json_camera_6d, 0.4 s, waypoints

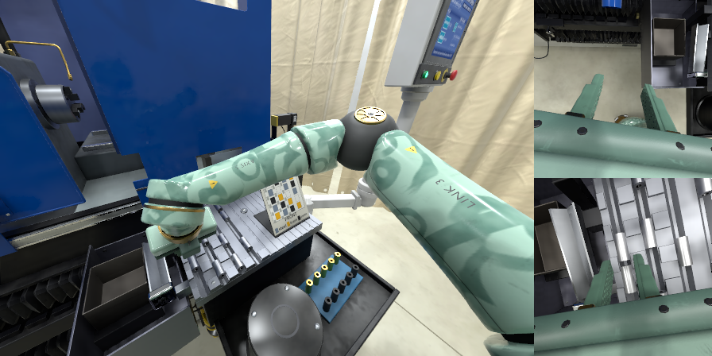R -183 159 413, -26 59 76, 82 -28 50, 28. L -413 135 95, -20 54 82, 92 -18 34, 50. Base. Head -23 29. Camera 543, 0 -88 -48
{"right": {"position": [-0.183, 0.159, 0.413], "rotation": [-0.507, -0.756, 0.414, 0.820, -0.276, 0.501], "gripper": 0.028}, "left": {"position": [-0.413, 0.135, 0.095], "rotation": [-0.335, -0.822, 0.461, 0.921, -0.182, 0.345], "gripper": 0.050}, "base": [0.000, 0.000, 0.000], "head": [-0.399, 0.499]}

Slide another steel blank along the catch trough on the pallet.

{"right": {"position": [-0.199, 0.150, 0.435], "rotation": [-0.505, -0.757, 0.416, 0.820, -0.270, 0.505], "gripper": 0.028}, "left": {"position": [-0.413, 0.135, 0.096], "rotation": [-0.335, -0.821, 0.462, 0.921, -0.182, 0.344], "gripper": 0.050}, "base": [0.000, 0.000, 0.000], "head": [-0.399, 0.499]}
